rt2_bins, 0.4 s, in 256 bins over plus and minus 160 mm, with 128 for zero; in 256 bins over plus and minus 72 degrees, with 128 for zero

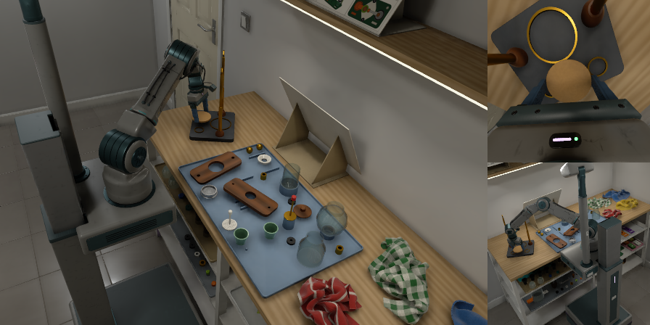R 521 420 60, 10 -15 -98, -79 -61 1, 87. Base. Camera -140 -964 1024, 43 65 -63, 86 -51 7

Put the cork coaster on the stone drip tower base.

0 154 118 127 128 128 131 66 128 128 128
